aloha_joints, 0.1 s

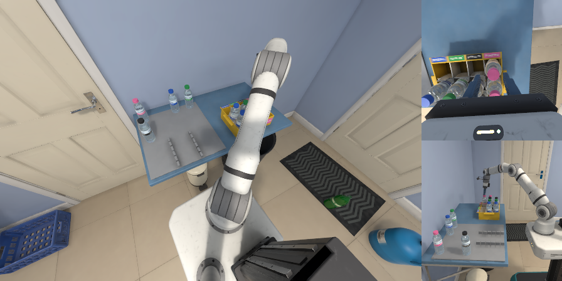R joints 51 47 59 7 68 -50, 522 -538 200, 15 -2 -99, -6 -100 1, 50. Torso joints 529. Base. Camera -12 113 692, 52 -30 -80, -50 -86 0
[0.895, 0.822, 1.022, 0.115, 1.192, -0.871, 0.46, 0.529, 0.000, 0.000, 0.000]

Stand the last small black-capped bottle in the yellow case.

[0.858, 0.744, 1.091, 0.098, 1.203, -0.828, 0.46, 0.529, 0.000, 0.000, 0.000]
